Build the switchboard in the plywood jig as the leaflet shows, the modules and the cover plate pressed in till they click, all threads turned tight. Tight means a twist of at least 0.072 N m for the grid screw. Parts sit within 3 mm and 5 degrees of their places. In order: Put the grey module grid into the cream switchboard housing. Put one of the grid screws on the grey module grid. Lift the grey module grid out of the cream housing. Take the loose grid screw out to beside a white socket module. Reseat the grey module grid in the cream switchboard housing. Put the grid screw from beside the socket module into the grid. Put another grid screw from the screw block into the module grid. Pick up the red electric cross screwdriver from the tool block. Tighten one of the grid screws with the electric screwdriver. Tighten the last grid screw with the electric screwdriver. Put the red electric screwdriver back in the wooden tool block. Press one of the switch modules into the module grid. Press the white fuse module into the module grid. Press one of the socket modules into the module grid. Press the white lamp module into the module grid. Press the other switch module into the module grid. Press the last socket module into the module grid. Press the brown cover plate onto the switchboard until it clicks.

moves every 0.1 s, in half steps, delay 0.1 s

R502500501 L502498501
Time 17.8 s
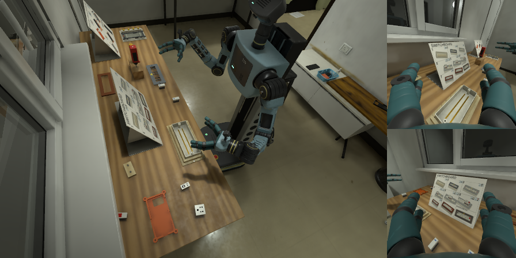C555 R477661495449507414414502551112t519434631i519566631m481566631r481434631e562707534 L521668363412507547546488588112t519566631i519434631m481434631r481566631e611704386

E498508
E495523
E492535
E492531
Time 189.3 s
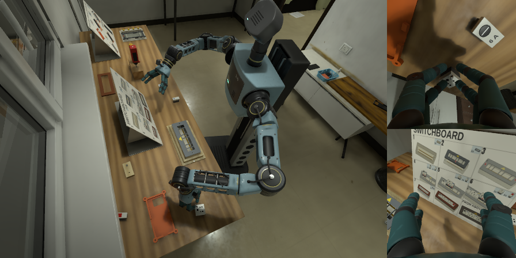C555 R457684450449553432420500560112t519434631i519566631m481566631r481434631e534666544 L515720302525596485551500586015t519516631i519484631m481485631r481516631e576649304

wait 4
L502498500
hold
hold
L502504500
L502510500498502500500
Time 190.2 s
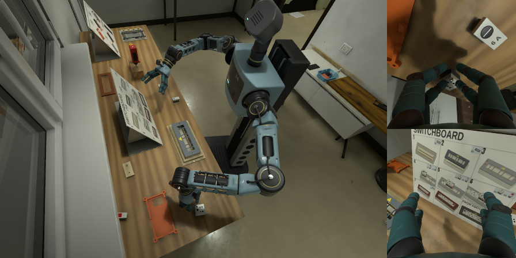C555 R457684450449553432420500560112t519434631i519566631m481566631r481434631e534666544 L515722302525596485551500586015t519516631i519484631m481485631r481516631e575649304

L504512501
L504512501
L502510500
L502510500
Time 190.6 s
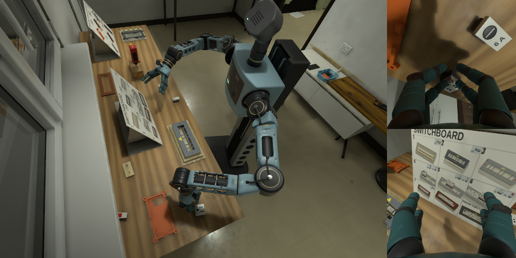C555 R457684450449553432420500560112t519434631i519566631m481566631r481434631e534666544 L515724302525596485552500585015t519516631i519484631m481485631r481516631e575650304

hold
hold
hold
hold
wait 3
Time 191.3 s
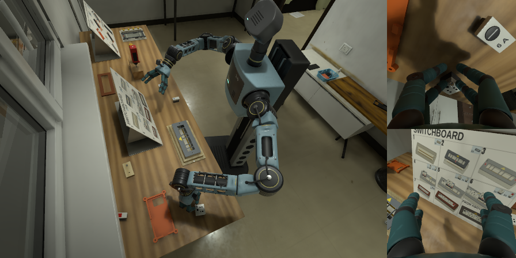C555 R457684450449553432420500560112t519434631i519566631m481566631r481434631e534666544 L515725302525596484552500585015t519516631i519484631m481485631r481516631e575650304

Lt500494500i500506500m500506500r500495500
hold
Li500506500m500506500r500494500
Lt500494500i500506500m500506500r500494500
Lt500494500i500506500m500501500r500499500
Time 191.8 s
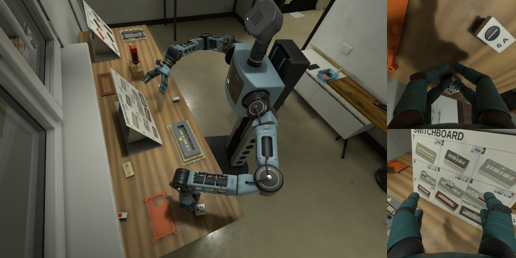C555 R457684450449553432420500560112t519434631i519566631m481566631r481434631e534666544 L515725302525596484552500585005t519510631i519489631m481489632r481512632e575650304

Lt500498500i500502500m500503499r500497499
Lt500498498i500505497m500508496r500492496
Lt500495496i500510494m500513494r500487494
Lt500493496i500512493m500515493r500485493
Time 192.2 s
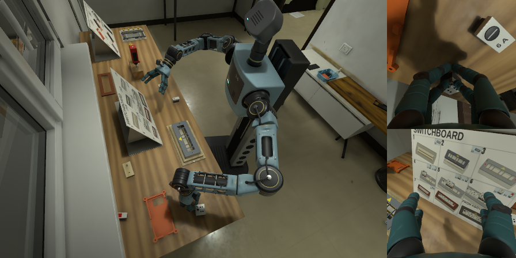C555 R457684450449553432420500560112t519434631i519566631m481566631r481434631e534666544 L515725302525596484552500585000t519507631i519493632m481489632r481511632e575650304

L502496500t500499500i500502499m500506498r500494498
L502494500t500499500i500502499m500506498
L502492500i500502499
Lm500503499r500497499
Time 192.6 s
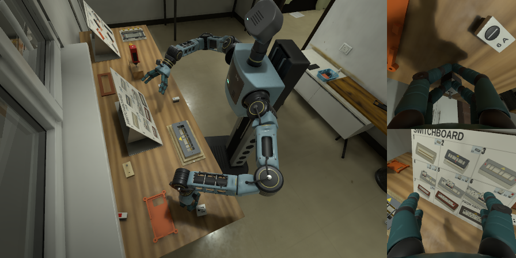C555 R457684450449553432420500560112t519434631i519566631m481566631r481434631e534666544 L516725302525596484552500585000t519507631i519494630m481494630r481507630e575650304

hold
hold
L502498502t500498499i500504499
hold
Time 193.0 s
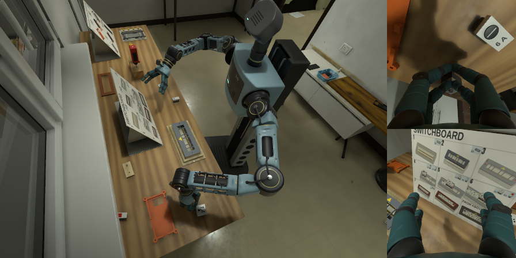C555 R457684450449553432420500560112t519434631i519566631m481566631r481434631e534666544 L516724302525596484552500585000t519507631i519494630m481494630r481507630e575650304

hold
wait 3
L500484500
L500470500
L502462500
